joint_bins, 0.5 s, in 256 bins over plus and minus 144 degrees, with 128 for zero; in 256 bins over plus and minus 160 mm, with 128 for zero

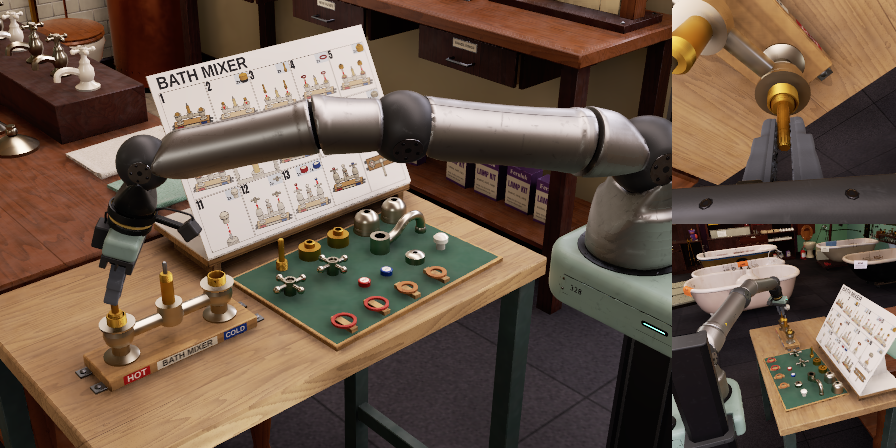R joints 27 73 -23 31 22 60 1, 711 -437 957, 24 -20 -95, 64 77 0, 10. Torso joints 583. Base. Camera 1186 677 1680, -56 -69 -47, -77 64 -1

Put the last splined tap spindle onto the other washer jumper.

128 127 128 128 128 129 128 49 128 128 128 128
